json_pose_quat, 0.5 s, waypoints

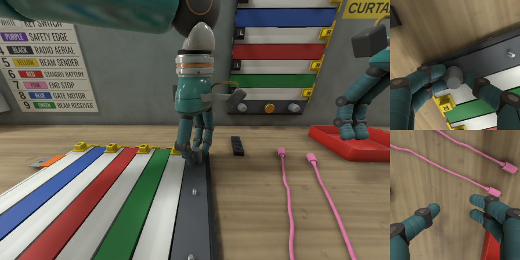R 373 -257 965, 0 0 -100, 100 3 0, 40, tips 0 -30 146, 12 28 147, -12 28 147. L 444 -2 897, 0 -1 -100, -90 44 0, 24, tips 0 21 145, 12 -20 146, -12 -20 146. Base. Head 0 24. Camera 200 0 1056, 91 0 -41, 0 -100 0
{"right": {"position": [0.373, -0.257, 0.965], "rotation": [0.000, -0.695, -0.719, 0.002], "gripper": 0.040, "thumb": [0.000, -0.030, 0.146], "index": [0.012, 0.028, 0.147], "middle": [-0.012, 0.028, 0.147]}, "left": {"position": [0.444, -0.002, 0.897], "rotation": [0.005, 0.528, -0.849, 0.003], "gripper": 0.024, "thumb": [0.000, 0.021, 0.145], "index": [0.012, -0.020, 0.146], "middle": [-0.012, -0.020, 0.146]}, "base": [0.000, 0.000, 0.000], "head": [-0.002, 0.417]}

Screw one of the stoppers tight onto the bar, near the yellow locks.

{"right": {"position": [0.372, -0.257, 0.964], "rotation": [0.002, -0.695, -0.719, 0.003], "thumb": [0.000, -0.029, 0.146]}, "left": {"position": [0.444, -0.004, 0.897], "rotation": [0.006, 0.892, -0.451, -0.002], "thumb": [0.000, 0.022, 0.145]}, "base": [0.000, 0.000, -0.001], "head": [-0.005, 0.417]}
